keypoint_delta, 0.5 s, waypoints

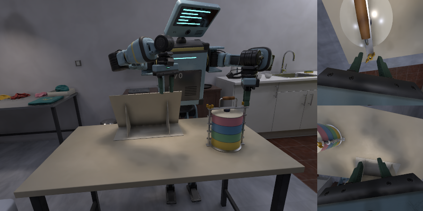R 29 157 767, 1 100 1, -90 1 -44, 42. L 414 237 778, 0 100 -1, 34 1 94, 42. Base. Camera 1287, -1 29 96, 100 5 0

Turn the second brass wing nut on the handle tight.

R500500500500501500500500499 L500500499433499485566499517 B500500500
